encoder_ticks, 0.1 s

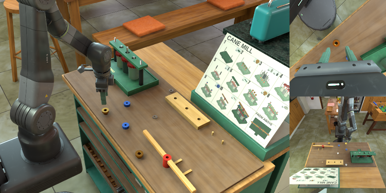R joints -25 23 116 0 41 58, 379 75 101, 1 0 -100, 55 83 0, 50. Torso joints 472. Base. Camera -90 -961 1019, 43 65 -63, 84 -54 1
1766,2307,3370,2046,2511,2713,50,472,0,0,2048

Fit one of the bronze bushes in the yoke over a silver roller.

1768,2336,3393,2041,2463,2679,50,472,0,0,2048
